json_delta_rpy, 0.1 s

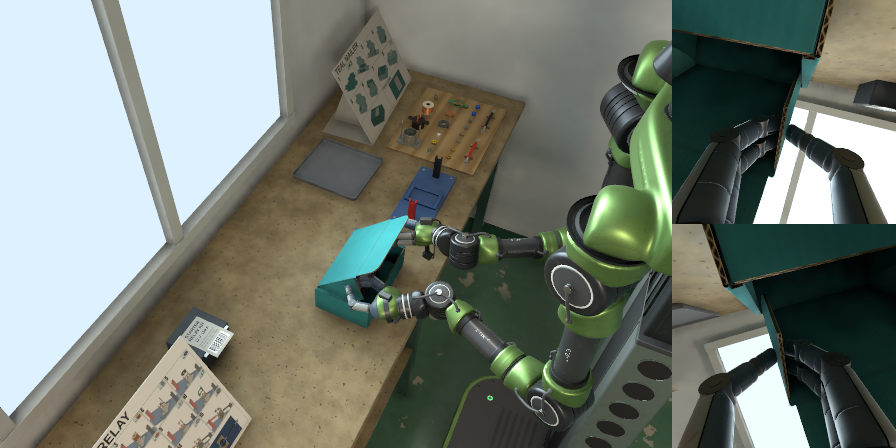R 564 -101 942, 96 19 -22, -15 97 19, 0, tips 0 -14 144, 12 0 143, -12 2 144. L 566 110 943, 95 -22 -22, 20 97 -14, 0, tips 0 8 142, 12 -5 143, -12 -8 144. Base. Camera 177 979 2243, 30 -60 -75, -90 -44 0

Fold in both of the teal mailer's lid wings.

{"right": {"position": {"x": 1.9, "y": -0.5, "z": 3.2}, "rotation": {"roll": -0.2, "pitch": 1.8, "yaw": 0.7}, "thumb": {"thumb_x": 0.0, "thumb_y": -6.4, "thumb_z": 3.1}, "index": {"index_x": 0.0, "index_y": 4.4, "index_z": 2.9}, "middle": {"middle_x": 0.0, "middle_y": 3.3, "middle_z": 2.0}}, "left": {"position": {"x": 2.1, "y": 0.3, "z": 3.4}, "rotation": {"roll": 0.0, "pitch": 2.0, "yaw": 0.0}, "thumb": {"thumb_x": 0.0, "thumb_y": 5.1, "thumb_z": 2.6}, "index": {"index_x": 0.0, "index_y": -5.1, "index_z": 2.9}, "middle": {"middle_x": 0.0, "middle_y": -1.9, "middle_z": 1.2}}}
